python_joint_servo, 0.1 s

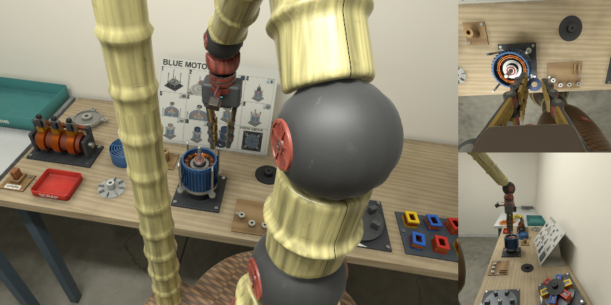R joints -44 2 32 102 -1 44 23, 380 339 1034, 0 -1 -100, 37 -93 1, 26. Torso joints 264. Base. Camera -227 -27 1614, 65 37 -66, 52 -85 4
arm.servo_j([-0.774, 0.033, 0.556, 1.784, -0.014, 0.770, 0.400])
arm.gripper.move(0.026)
torso.move(0.264)
base.move(0.000, 0.000, 0.000)

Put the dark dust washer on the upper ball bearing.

arm.servo_j([-0.846, 0.088, 0.544, 1.723, -0.001, 0.781, 0.462])
arm.gripper.move(0.016)
